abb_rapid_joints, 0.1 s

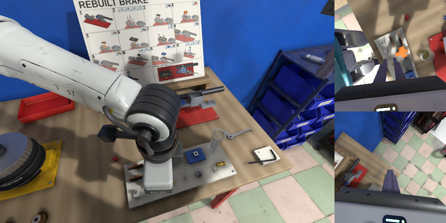R joints 132 58 -106 104 -80 104 -93, 448 -347 285, 18 -18 -97, -71 -70 0, 0. L joints 106 14 -106 123 -83 72 17, 290 17 66, 1 0 -100, 100 3 1, 22. Torso joints 334. Base. Head 0 48. Camera 149 0 481, 67 0 -74, 0 -100 0
T_ROB_R: MoveAbsJ [131.6,58.4,-105.7,104.2,-79.7,104.1,-92.5], vmax, fine, tool0;
T_ROB_R: g_MoveTo 0.0;
T_ROB_L: MoveAbsJ [106.1,13.9,-106.3,122.7,-83.3,71.7,17.2], vmax, fine, tool0;
T_ROB_L: g_MoveTo 22.0;
Set_torso [333.7];
Set_base [0.0,0.0,0.0];
Set_head [0.0,47.9];

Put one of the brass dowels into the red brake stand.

T_ROB_R: MoveAbsJ [131.6,58.4,-105.7,104.3,-79.8,104.0,-92.5], vmax, fine, tool0;
T_ROB_L: MoveAbsJ [105.2,13.5,-107.1,122.9,-84.5,71.0,18.0], vmax, fine, tool0;
Set_head [-0.1,47.9];
